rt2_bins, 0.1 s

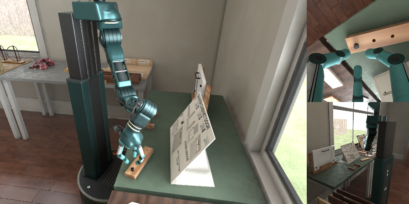R 392 -393 93, 4 1 -100, 74 67 3, 35, tips 0 -26 152, 22 13 152, -22 13 153. Base. Camera 688 -969 712, -30 83 -47, 94 35 2

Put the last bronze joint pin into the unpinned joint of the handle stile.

0 127 127 123 128 130 128 195 128 128 128 128 128 128 128 128 128 128 128 128
